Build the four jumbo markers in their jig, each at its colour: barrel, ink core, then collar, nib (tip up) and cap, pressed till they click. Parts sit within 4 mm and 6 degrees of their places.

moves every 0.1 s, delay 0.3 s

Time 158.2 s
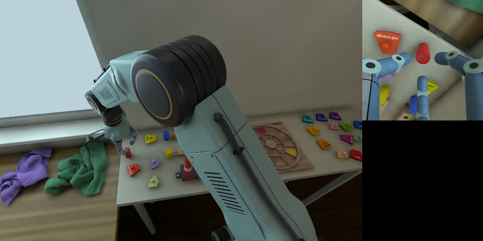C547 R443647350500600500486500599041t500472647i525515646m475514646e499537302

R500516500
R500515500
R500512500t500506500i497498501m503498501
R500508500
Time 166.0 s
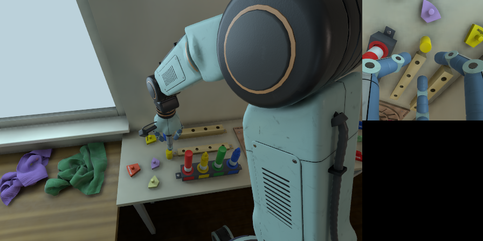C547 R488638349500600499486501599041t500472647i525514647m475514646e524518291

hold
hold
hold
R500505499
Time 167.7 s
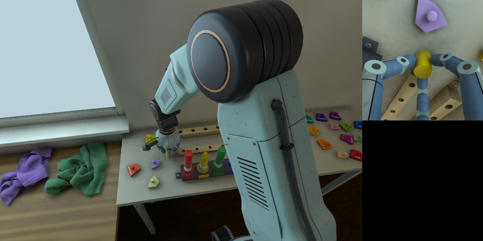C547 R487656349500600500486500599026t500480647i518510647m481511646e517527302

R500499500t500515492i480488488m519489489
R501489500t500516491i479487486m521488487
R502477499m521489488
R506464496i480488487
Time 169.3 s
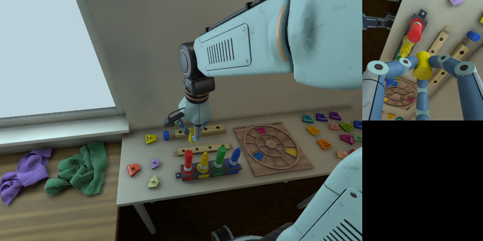C547 R511609336499600500485499599020t500483646i515509646m482509646e541508263

R503524499
R501512499
R500504499500500500500
hold
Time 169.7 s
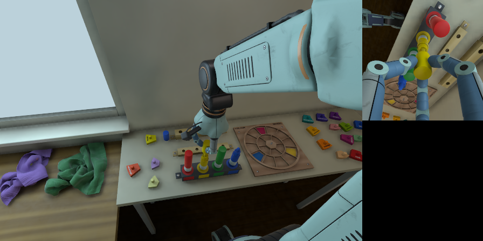C547 R520618331499600499486501599020t500483646i515509646m483510646e541508261

hold
hold
R499502500
R499504501501500499500
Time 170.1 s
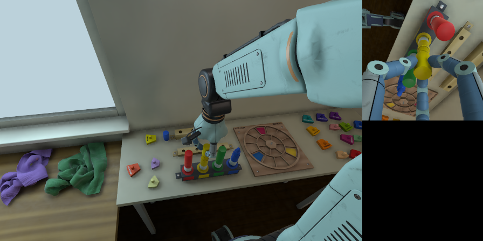C547 R520622331500600499486501599020t500483646i515509646m483510646e541508263

R499505501
R499506500
R500506499
R500505499
R500505500
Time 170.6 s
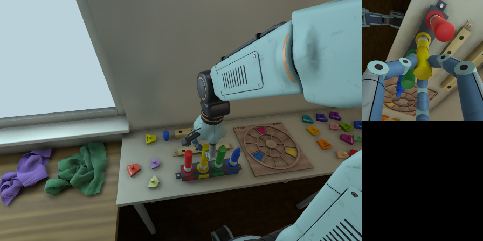C547 R520623331501600500486500599020t500483646i515509646m483510646e541508264

R500506500
R500506500
R500505500
R500505500
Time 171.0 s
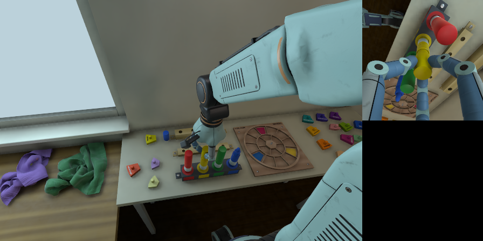C547 R520625331501600500486500599020t500483646i515509646m483510646e540509266

R500506500
R500506500
R500506500
R500508500
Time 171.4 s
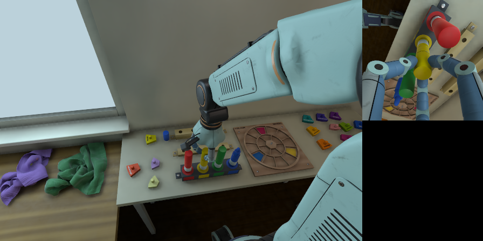C547 R520628331501600500486500599020t500483646i515509646m483510646e539509268

R500509500
R500500501t500516492i480489487m519489489
R500499500
hold
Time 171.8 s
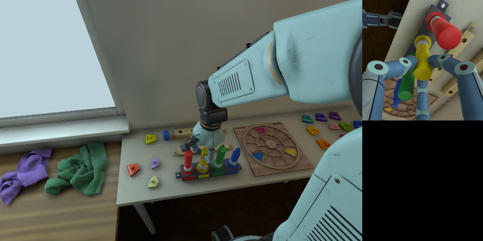C547 R520629331500600500486500599020t500483646i515508646m483509645e539509269

hold
hold
hold
R500500499t500514493i483490490m517491491
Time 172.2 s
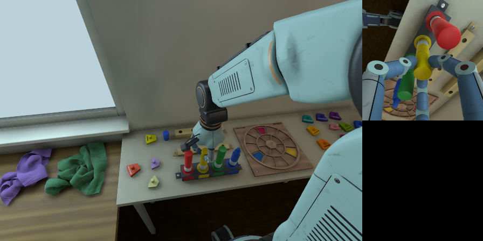C547 R520629331500600500486500599020t500483646i515509646m483509645e539509269

R500499499t500506498i493496497m508496497
Rt500499500i501500500m499500500
R500497500t500497500i502501500m498501500
R500489500t500496500i504502500m496502500
R498481502t500491500i508505500m493505500
R490479512500498500500m494504501
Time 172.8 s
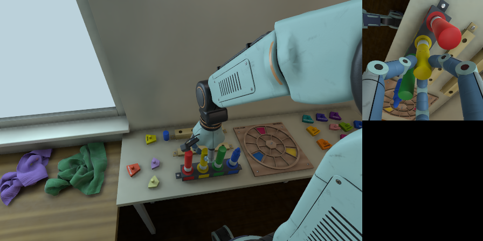C547 R520629331501600500486500599022t500481647i516509646m482509646e539509268

R479483524499495500500t500495500m497502501
R471494533499494500500m500501501
R468504537500493500500
R468511537501493501500
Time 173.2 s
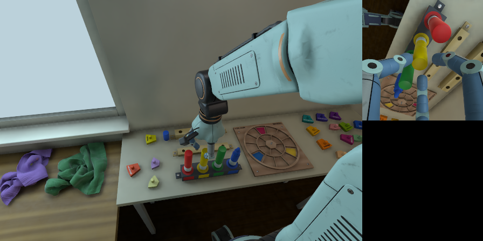C547 R518622333500600500484500599038t500473647i523513646m476513646e540509266

R468515536501493501500
R469519535500493500500
R469522534500493500500
R470526533501493501500
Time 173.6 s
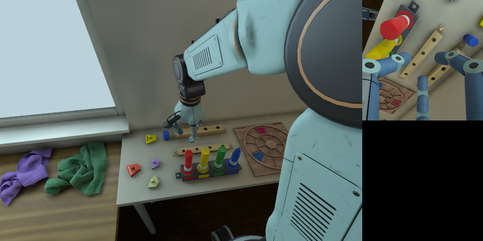C547 R505622348500600500474501597041t500472647i525514646m476514647e533513281

R472529531501494501500
R478530526501495501500
R483531520501496501500
R490527512
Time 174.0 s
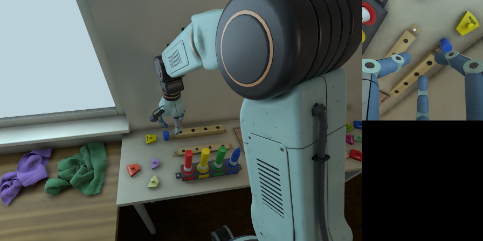C547 R491631363501600499464501593041t500472647i525514646m476514647e524522298

R496519505
R499509501
R500503500
hold
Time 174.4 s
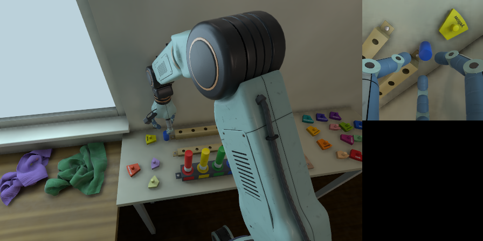C547 R483644372500600499459501591041t500472647i525514646m476514647e517532309

hold
R500505500
R500510501
R500514501
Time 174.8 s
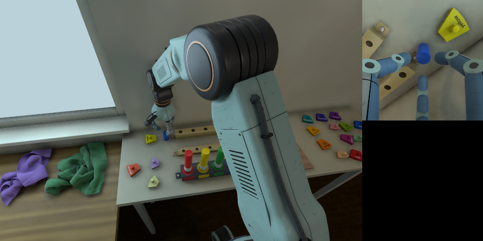C547 R483647373500600500459500591041t500472647i525514646m476514647e516533310

R499516501
R500515500
R500512500t500505500i496498500m505497500
R500508500
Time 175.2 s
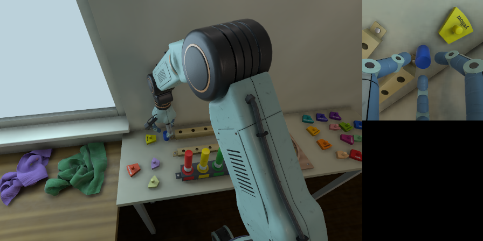C547 R483651373500600500459500591041t500472647i525514646m476514647e515535312

R500505500t500505500m505497500
Rt500505500i496498500m505497500
Rt500505500i496498500m505497500
Rt500505500i496498500m505497500
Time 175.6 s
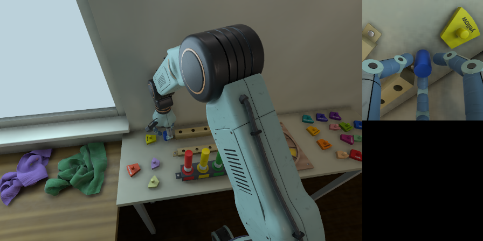C547 R483656373500600500459500591033t500476647i522513646m480512647e514538314

Rt500505500i496498500m505497500
Rt500503499i497498499m504497498
Rt500509496i489493495m512493493
R500499500t500515492i481489489m520488487
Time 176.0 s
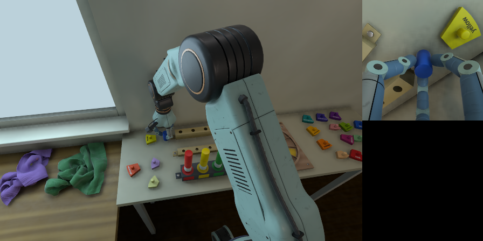C547 R483656373500600500459500591024t500481647i519511647m484510647e514538314

R501490499t500517491i479488487m521487486
R503479498
R508468495
R514459492500501500500
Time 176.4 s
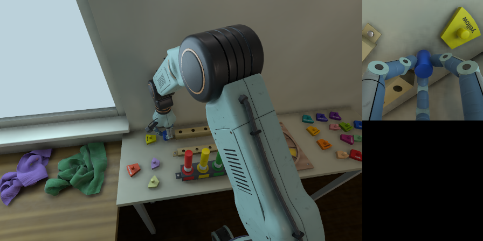C547 R483656373500600500459500591020t500482646i518510646m486509646e514538314

R520456489499503500500m521488487
R523456488499503500500
R525458487500503500500
R527459485500503499500
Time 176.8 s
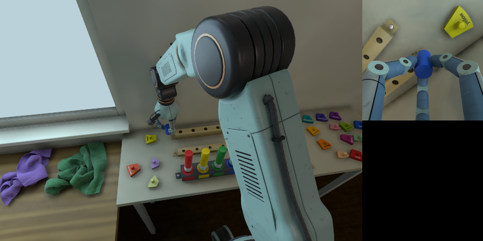C547 R487640370500600500460500592020t500483646i517510646m485508646e519530308

R528460484499503499500
R529461484499504500500
R531463484499504500500
R532463483499504499500
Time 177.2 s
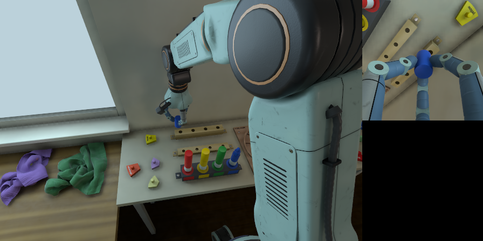C547 R499622364500600500465499594020t500483646i517510646m486509646e528519295

R533466481500504499500
R534468481500504499500
R537470480499504499500
R539474480499505500500
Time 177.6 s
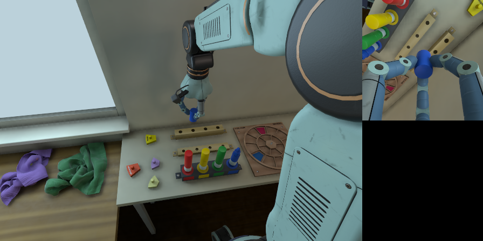C547 R513605356499600500470500596020t500483646i517510646m486509646e535512280

R541482478499505500500
R542491477499505499500
R539508478499505499500
R536524480499504499500
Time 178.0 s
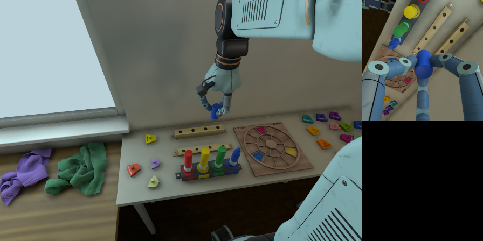C547 R529593347499600500477500597020t500483646i517510646m486509646e540509265

R527538486500503499500
R518545491500502499500
R510544495
R505542497500501499500
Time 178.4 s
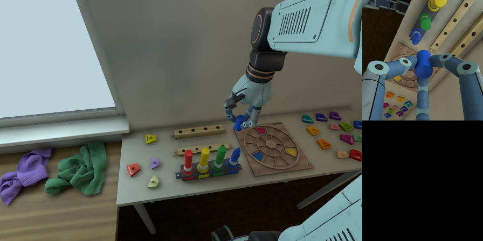C547 R546599338499600499483500599020t500483646i517510646m486509646e539508256

R502532499
R501521499
R500510500
hold
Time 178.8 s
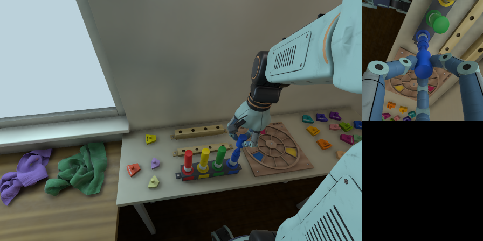C547 R550618336500600499485501599020t500483646i517510646m486509646e539508263

R500500500
hold
R500500500
R500502500
R500505500
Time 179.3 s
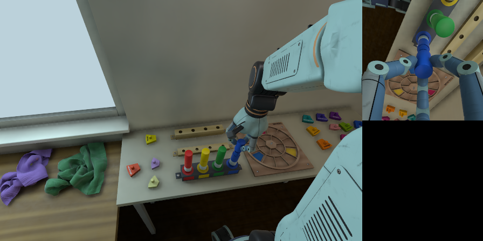C547 R550622336500600499485501599020t500483646i517510646m486509646e539509266

R499506500499500500500
R499505499
R500505500
R500505500
R500505500
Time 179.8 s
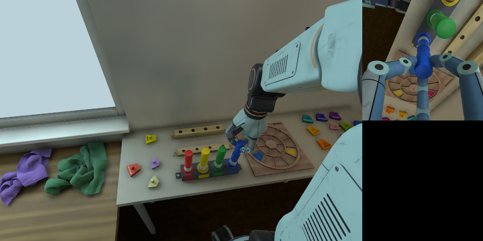C547 R550623336500600499485501599020t500483646i517510646m486509646e540509267

R500505500
R500506500
R500506500
R500505500
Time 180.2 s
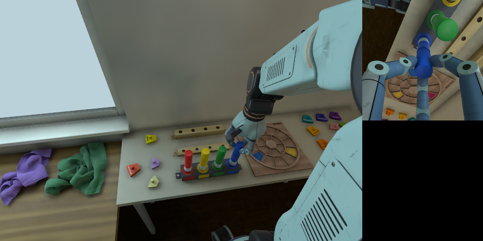C547 R550626336500600499485501599020t500483646i517510646m486509646e540509269

R500505500
R500505500
R500506500
R500508500
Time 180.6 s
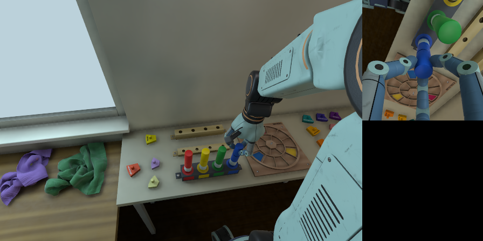C547 R550628336500600499485501599020t500483646i517510646m486509646e540509271

R500509500
R500500500
hold
hold
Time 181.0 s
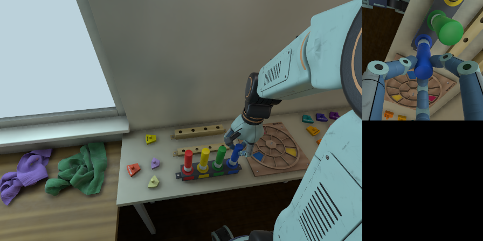C547 R550629336500600499485501599020t500483646i517510645m486508646e540510272

hold
hold
hold
R500501500t500514493i482490491m519489489
R500500500t500507497i492495496m509495495
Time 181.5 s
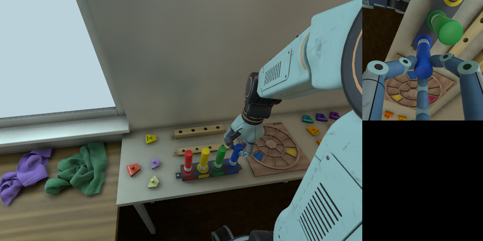C547 R550629336500600499485501599020t500482646i517510645m486508646e540510271

R500499500t500499500i501500500m499500500
R500497500t500498500i502501500m498501500
R500491500t500496500i503502500m497502500
R500482499t500488500i510506500m488507500
R501472497i510506501
R501465494i505503501m492505500
R502466490
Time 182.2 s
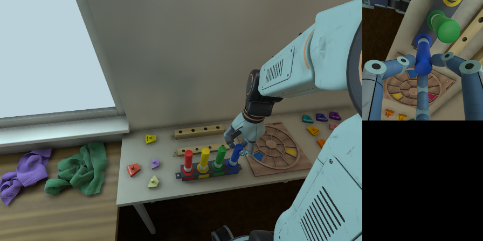C547 R550626336500600499485501599027t500478646i520512646m483510646e540509270

R502475489
R501488494
hold
hold
